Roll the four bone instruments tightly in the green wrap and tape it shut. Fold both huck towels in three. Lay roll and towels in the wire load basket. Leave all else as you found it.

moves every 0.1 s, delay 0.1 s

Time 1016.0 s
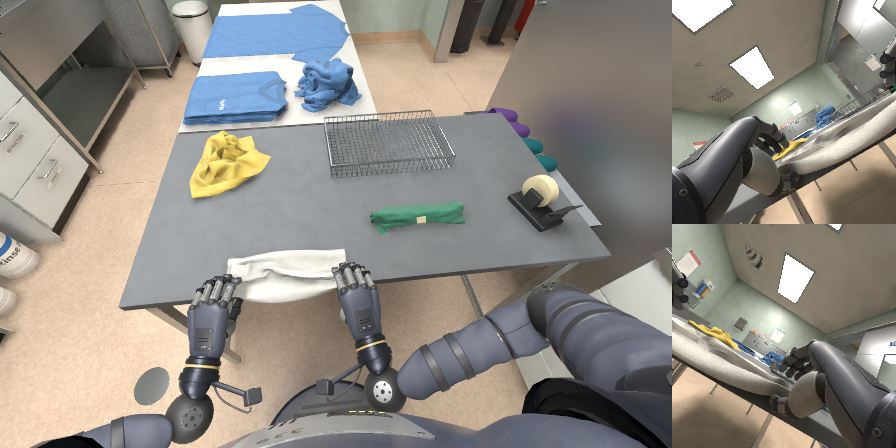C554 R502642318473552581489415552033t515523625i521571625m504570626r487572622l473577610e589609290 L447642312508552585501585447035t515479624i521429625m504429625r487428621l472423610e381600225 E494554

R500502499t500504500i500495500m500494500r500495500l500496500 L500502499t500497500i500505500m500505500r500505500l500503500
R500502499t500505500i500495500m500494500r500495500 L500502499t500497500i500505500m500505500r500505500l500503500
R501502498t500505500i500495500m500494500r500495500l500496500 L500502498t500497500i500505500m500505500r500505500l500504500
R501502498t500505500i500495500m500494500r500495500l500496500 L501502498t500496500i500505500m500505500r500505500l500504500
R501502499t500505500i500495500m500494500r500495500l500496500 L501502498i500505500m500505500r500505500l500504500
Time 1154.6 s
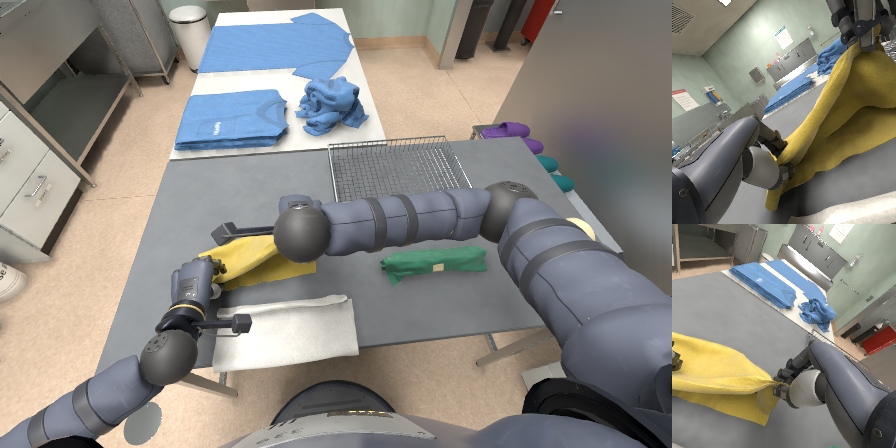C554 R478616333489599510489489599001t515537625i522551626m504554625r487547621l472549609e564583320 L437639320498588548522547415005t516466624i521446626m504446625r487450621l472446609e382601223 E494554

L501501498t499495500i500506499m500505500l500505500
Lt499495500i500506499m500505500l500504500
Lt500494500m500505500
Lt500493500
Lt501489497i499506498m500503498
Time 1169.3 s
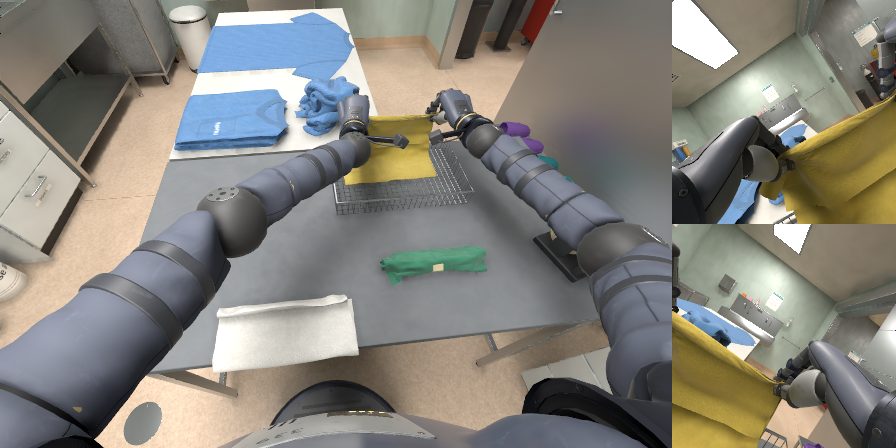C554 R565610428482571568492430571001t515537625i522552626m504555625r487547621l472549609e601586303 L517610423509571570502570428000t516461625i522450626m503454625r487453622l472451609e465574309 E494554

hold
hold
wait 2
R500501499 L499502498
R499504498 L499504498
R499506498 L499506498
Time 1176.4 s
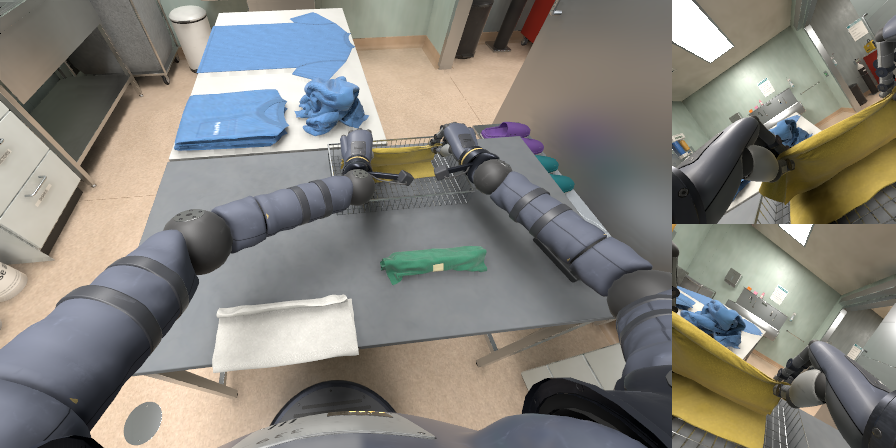C554 R567621411482575564491434575001t515537625i522552626m504555625r487547621l472549609e609592290 L518621405509575566502566425000t516461625i522450626m503454625r487453622l472451609e451583308 E494554

R498490514501500500500 L498491514501500500500e507492503
R498492515502500500500 L498492514501500500500
R498492515 L498492515502500500500
R499492515502500500500 L498492515
R499492515 L498493515502500500500
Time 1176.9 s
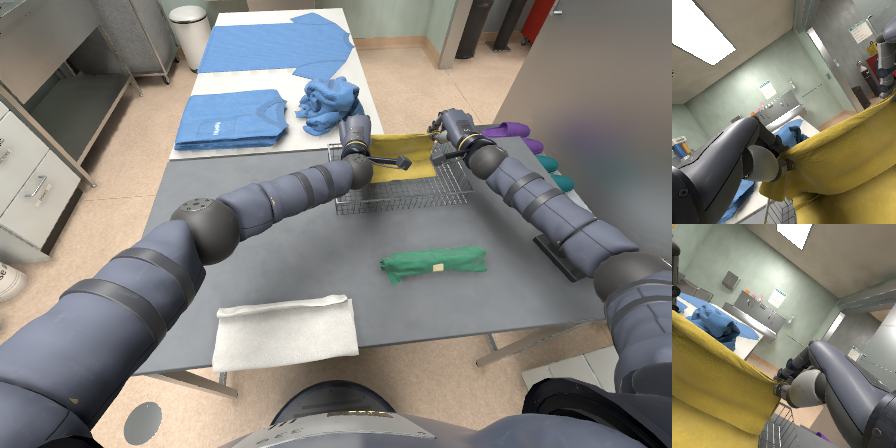C554 R566616419482573566491432573001t515537625i522552626m504555625r487547621l472549609e606590296 L517616413509573568502568427000t516461625i522450626m503454625r487453622l472451609e456579309 E494554

R498494515501500500500 L498494515
R498497515 L498497515
R498502514 L498501515
R499506511 L499503510
R500508507 L499504504
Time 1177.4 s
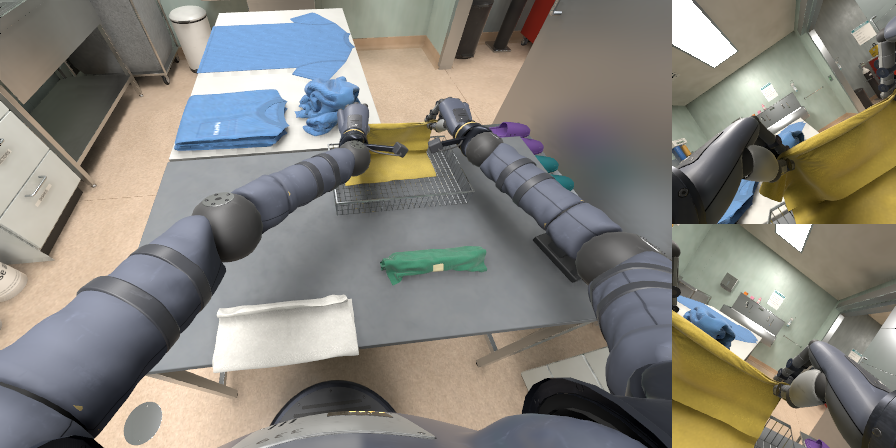C554 R565615427482572567491431572001t515537625i522552626m504555625r487547621l472549609e600588302 L516615421509572569502569428000t516461625i522450626m503454625r487453622l472451609e467576308 E494554

hold
R500502500
hold
hold
L500500500
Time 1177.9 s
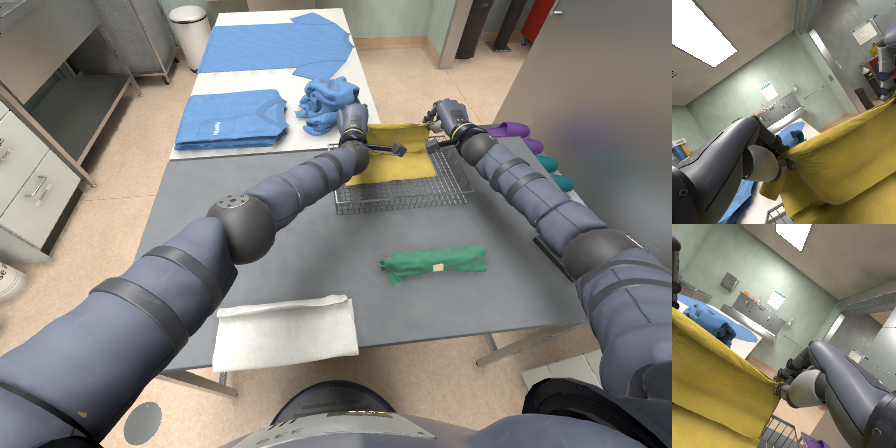C554 R565617428482572567491431572001t515537625i522552626m504555625r487547621l472549609e598589303 L516616422509572569502569428000t516461625i522450626m503454625r487453622l472451609e468576308 E494554

hold
hold
R500501497501500500500 L500502498
R500503494 L500505496
R501504492 L500507494501500500500
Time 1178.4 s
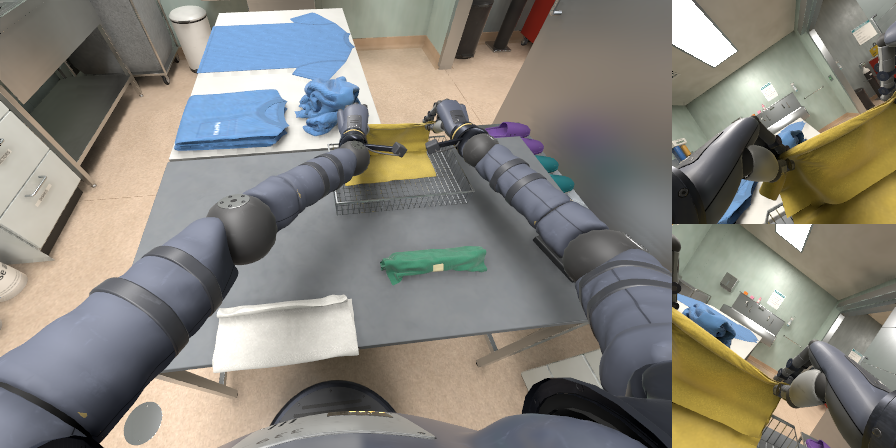C554 R565617428482572567492431572001t515537625i522552626m504555625r487547621l472549609e598590302 L517616422509572569502569428000t516461625i522450626m503454625r487453622l472451609e468576308 E494554

R502504490501501500500 L501507492
R501504489 L501507489
R501504488500500500500 L501505488
R501503488 L501504488
R501505488 L501504488
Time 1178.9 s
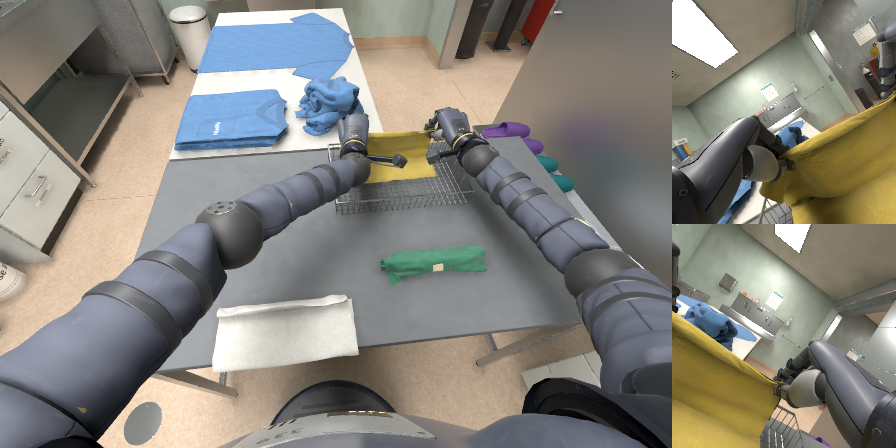C554 R566620422482571568492430571001t515537625i522552626m504555625r487547621l472549609e601595296 L517620416509571570502570428000t516461625i522450626m503454625r487453622l472451609e461581308 E494554

R501505488 L501505488
R501504489 L501505489e490503501
R501505489 L501505489
R501506489 L501506489
R501507490499500500500 L501507489499500500500
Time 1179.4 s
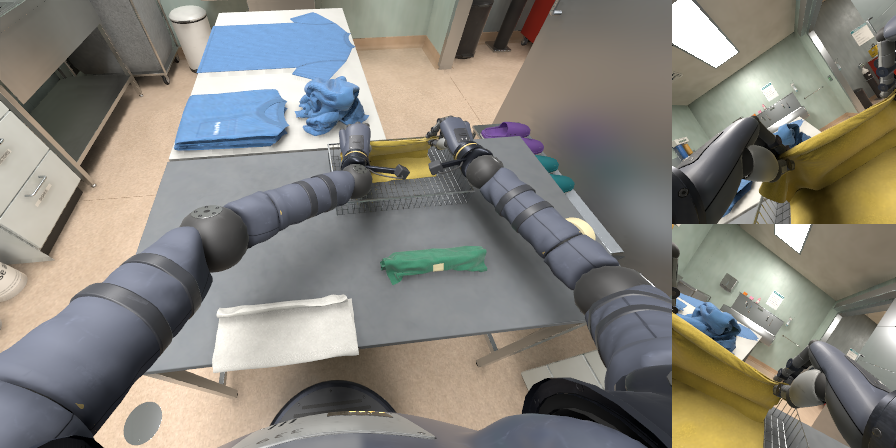C554 R567623416482571568492430571001t515537625i522552626m504555625r487547621l472549609e603598290 L518622410509571570502570428000t516461625i522450626m503454625r487453622l472451609e455583308 E494554

R501508491 L501508490
R501507492 L501507491
R500507492 L501506492
R500505494499500500500 L500505494499500499500
R500504495 L500504496
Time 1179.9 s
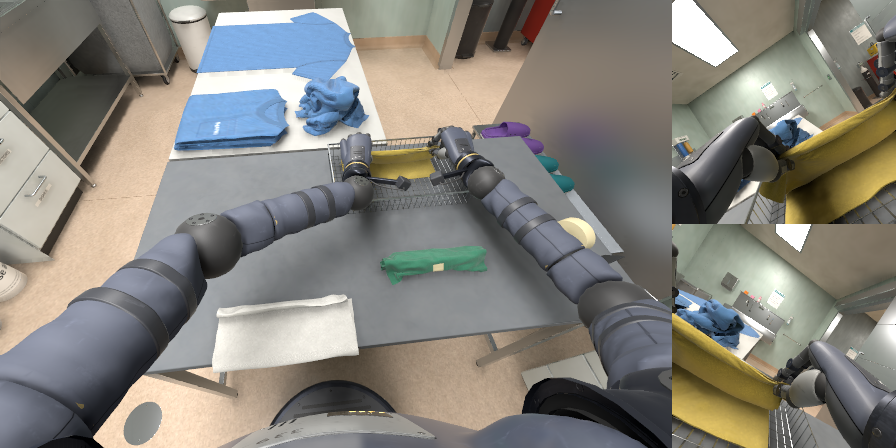C554 R567627411482572567492431572001t515537625i522552626m504555625r487547621l472549609e604601286 L518626405509572569502569428000t516461625i522450626m503454625r487453622l472451609e453586307 E494554

L500502498
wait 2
R500500500
hold
R500502499 L500501498500500501500
R501504498499499500500 L500503497499500501500
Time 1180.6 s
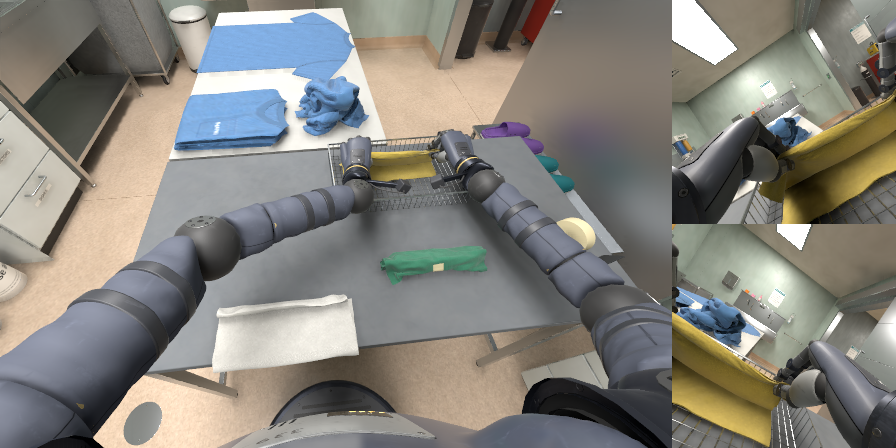C554 R567627410482573566492432573001t515537625i522552626m504555625r487547621l472549609e604601286 L518627404509573568502568427000t516461625i522450626m503454625r487453622l472451609e453587306 E494554

R501505497498499500500 L500505497498500501500
R501504497 L500504497
R500504497499500500500 L500504497499500500500
R500504496498500500500 L500504497498500500500
R500504496 L500504497
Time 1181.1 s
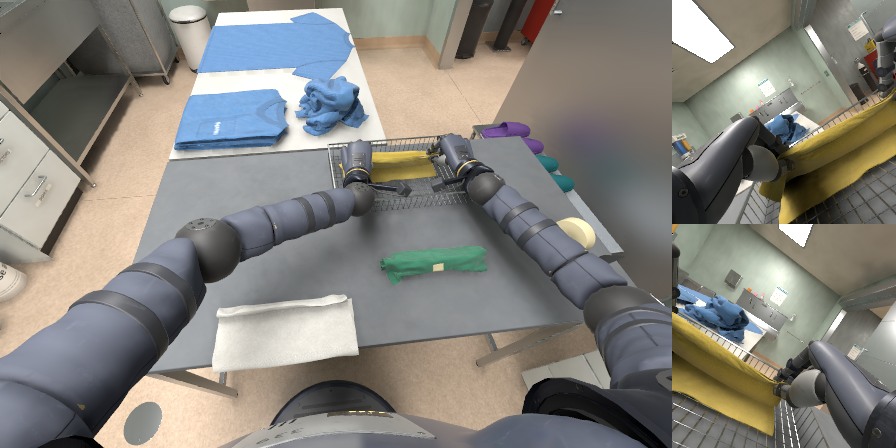C554 R567630408482575564492434575001t515537625i522552626m504555625r487547621l472549609e606600285 L519630403508575566502566425000t516461625i522450626m503454625r487453622l472451609e453587306 E494554

R501504497499500499500 L500505497499500500500
R500505497498500499500 L500505497498500500500
R500505497498500500500 L500505497
R500504498498500500500 L499504497498500500500
R501505498498500500500 L500504497497500500500
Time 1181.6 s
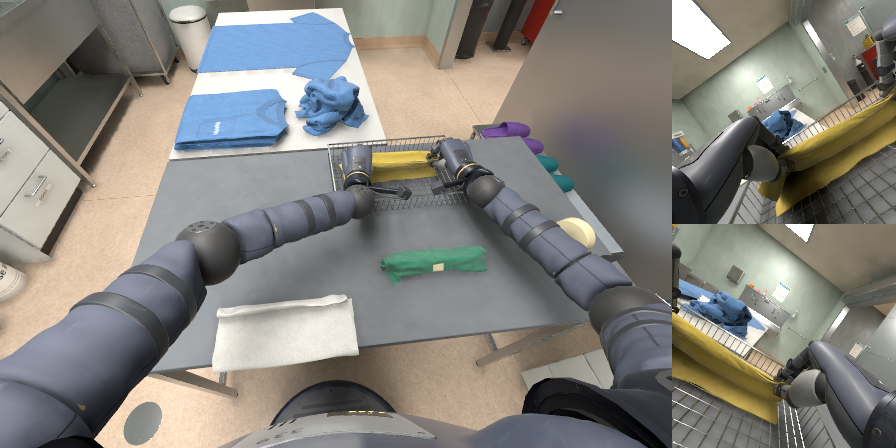C554 R567633407482577562491436577001t515537625i522552626m504555625r487547621l472549609e607599285 L519633401508577564502564423000t516461625i522450626m503454625r487453622l472451609e453588305 E494554

R501504498497500499500 L500504497497500499500
R500505497497500499500 L500505497497500499500
R500503498497500500500 L500505498497500500500
R500505498497500500500e505491504 L500504498497500500500
R501504498497500500500e505491504 L500504498497500500500
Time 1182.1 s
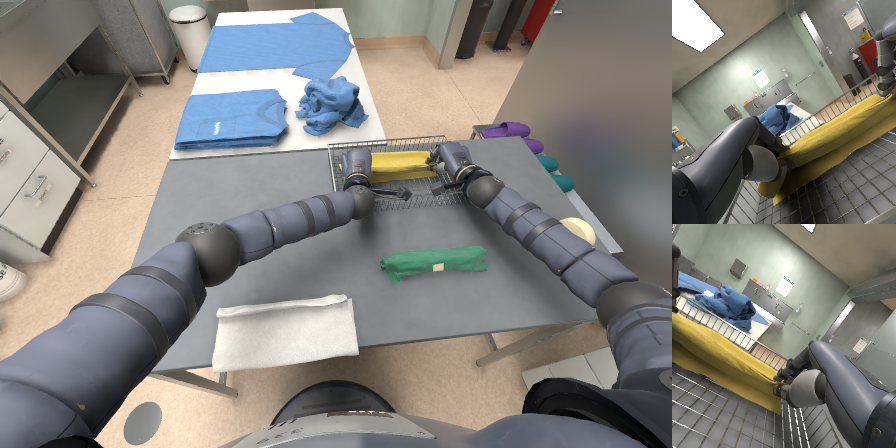C554 R568635405483580557491441580001t515537625i522552626m504555625r487547621l472549609e609596286 L519635400508580559502559419000t516461625i522450626m503454625r487453622l472451609e453589305 E494554

R501505498497500499500 L500505498497500500500
R500505497497500499500 L500505498497500500500
R500504498497500500500 L500504498497500500500
R500503498498500500500 L500503498e499497501
L500501499499501500500
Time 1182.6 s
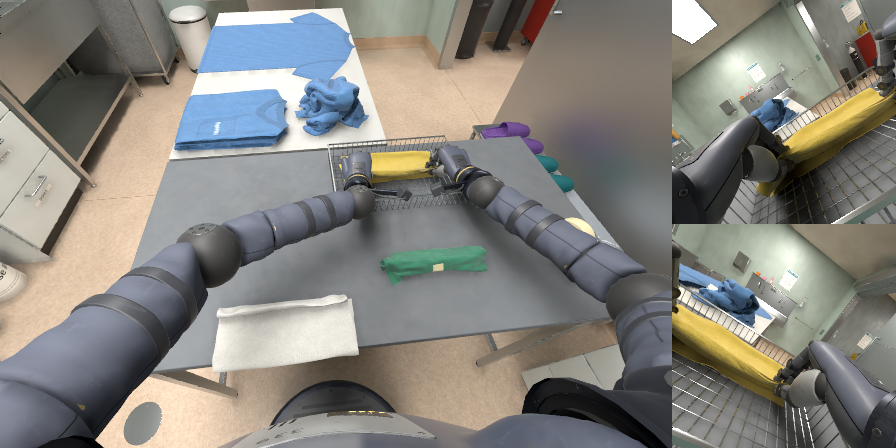C554 R568638404483583553491445583001t515537625i522552626m504555625r487547621l472549609e610594287 L519638398508583555502555417000t516461625i522450626m503454625r487453622l472451609e453589305 E494554

R500501499499500500500
hold
hold
Rt504534484i497479490 L499500500500499500500t503466483m502507495
R500499500t503525489i498486494m501496497r500504501l500504501 Lt502475489i498512494m502502497r500496500l499496501
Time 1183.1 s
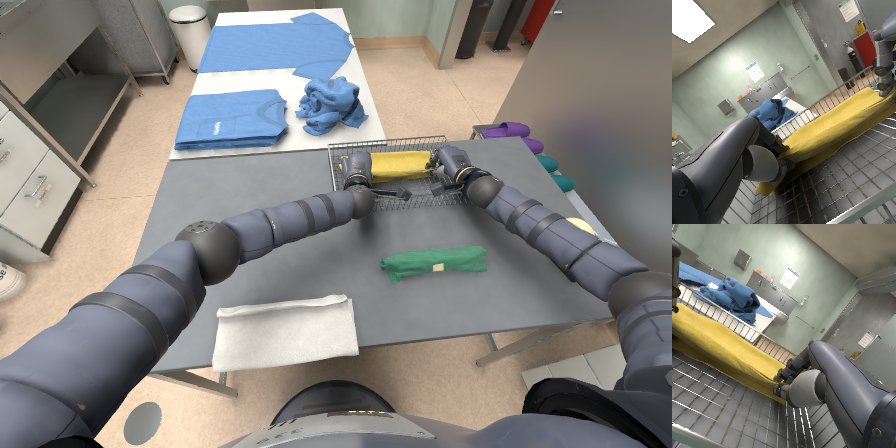C554 R568638404483583553491446583001t515537625i522552626m504555625r487547621l472549609e611593288 L519638398509583555502555416000t516461625i522450626m503454625r487453622l472451609e453588305 E494554

Rt501507496i499502499m500503499r500508500l500509501 Lt500494496i499498499m501491500r500492500l499491501
Rt500494499i499510499m500508500r500518502l500515501 Lt499507499i499489500m501483502r499481502l500486500
Rt500492499i499512499m500508500r500514501l500513500 Lt499511500i498485501m500485501r500486501
Rt499490500i499511499m500506501r500509500l501507499 Lt499513501i499488499m500490500r500492499l501494499
Rt500495501i500504500m500502501l501504499 Lt500506500i499496499m500497499l500496500
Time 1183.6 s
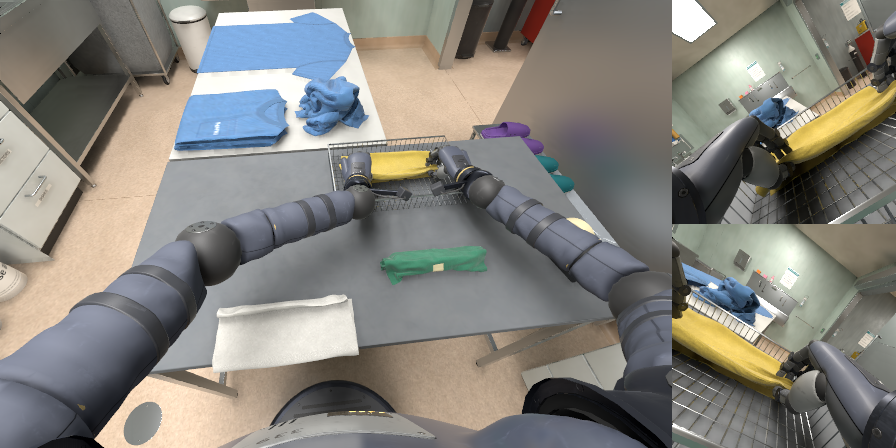C554 R568638404483583553491446583018t515531624i521564625m504564625r487563623l472564609e611593288 L519638398508583555502555416018t515469624i521435626m504437626r487437623l472437609e453588305 E494554

Rt500499500l500502500 Lt500501500i500501499l500497500
Rt500501500i500498500m500499500
Lt500499500
R500500499i500499500 L500500499499500499500
R500499497498500499500 L501500497498500499500
R500498495496500499500 L501499495496500499500
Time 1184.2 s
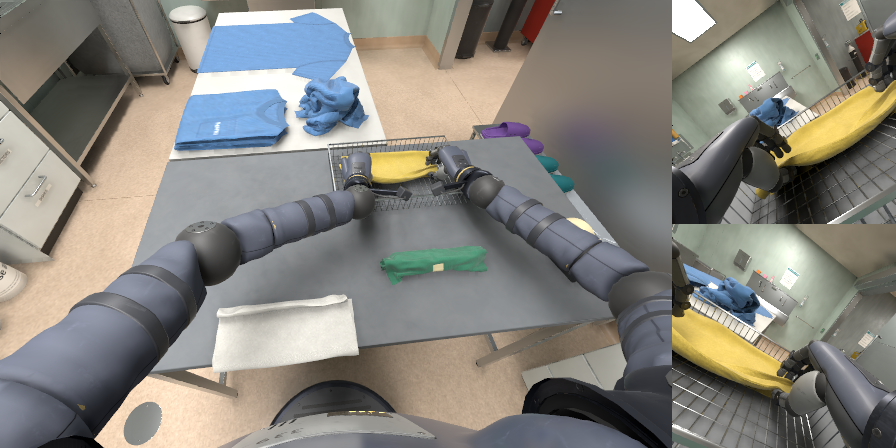C554 R568638404483584552490446584018t515530624i521563625m504563626r487564622l472566609e611592288 L519638398509584554503554416019t515470624i521436625m504436625r487437621l472434609e452588305 E494554

R500497493495500499500 L501498493495501499500
R500498491495500499500 L501497492495500500500
R500497492495500499500 L501497491494500500500
R501497492494500499500 L501497491494500500500
R501496491494500500500 L500496492494500500500
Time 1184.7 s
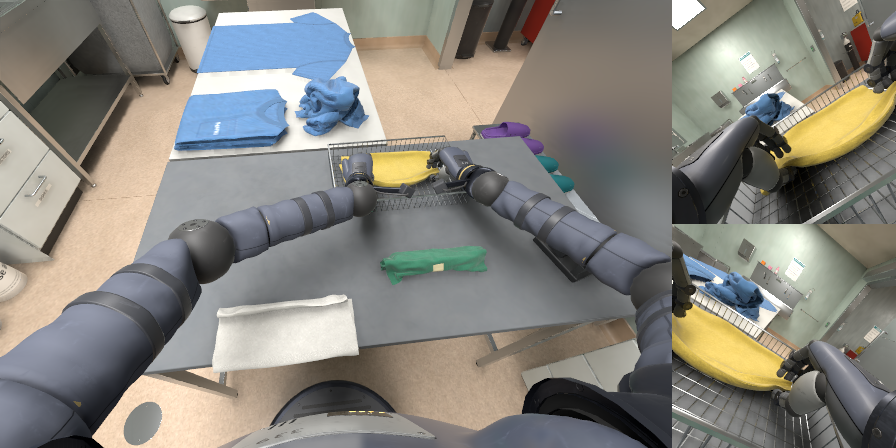C554 R568637400485588544490454588018t515530624i521563625m504563625r487564622l472566609e616585289 L520637394510589545503545411019t515470624i521436625m504436625r487437621l472434609e449588306 E494554

R501496491494500500500 L501495492494500500500
R501495491494500499500 L501495491495500500500
R501494491495500499500 L501494491495500500500
R501492492495500500500 L501492492495500500500
R500490492496500500500 L501490492496501500500
